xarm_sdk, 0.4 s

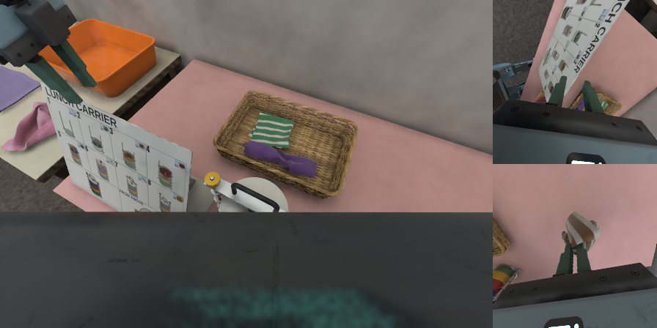R 219 -568 1071, 1 0 -100, -46 -89 0, 9. L 417 275 1142, 0 0 -100, 99 -16 0, 31. Base. Head 0 60. Camera 150 0 1354, 50 0 -87, 0 -100 0
right.set_servo_cartesian([219.3, -567.8, 1070.8, -179.8, -0.2, -27.7])
right.set_gripper_position(66)
left.set_servo_cartesian([416.9, 275.1, 1142.3, -179.9, 0.1, 80.7])
left.set_gripper_position(242)
base.move(0.0, 0.0, 0.0)
head.move(0.1, 60.1)

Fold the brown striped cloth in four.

right.set_servo_cartesian([169.7, -603.5, 1069.6, -180.0, -0.1, -27.8])
right.set_gripper_position(50)
left.set_servo_cartesian([417.1, 275.3, 1141.3, -179.8, 0.0, 80.7])
base.move(0.0, -0.1, 0.0)
